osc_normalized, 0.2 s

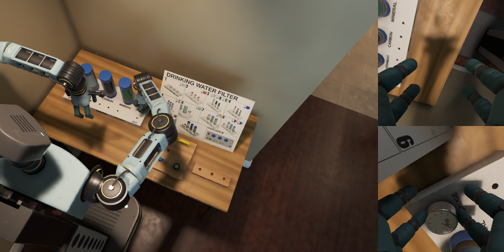R 559 -99 58, 0 0 -100, -89 46 0, 55, tips 19 -36 131, 19 35 131, -19 26 131, -19 -25 131. L 341 32 311, 0 0 -100, -94 -33 0, 56, tips 19 36 130, 19 -36 131, -19 -36 131, -19 36 131. Base. Camera -35 -456 1322, 41 9 -91, 36 -93 8

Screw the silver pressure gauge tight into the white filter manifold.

[-0.014, 0.010, 0.000, -0.001, 0.000, -0.262, 0.03, 0.000, 0.000, 0.000, 0.000, 0.000, 0.000, 0.000, 0.000, 0.000, 0.000, 0.000, 0.000, -0.002, -0.003, 0.001, 0.000, 0.000, 0.000, 0.00, 0.000, 0.000, 0.000, 0.000, 0.000, 0.000, 0.000, 0.000, 0.000, 0.000, 0.000, 0.000, 0.000, 0.000, 0.000]
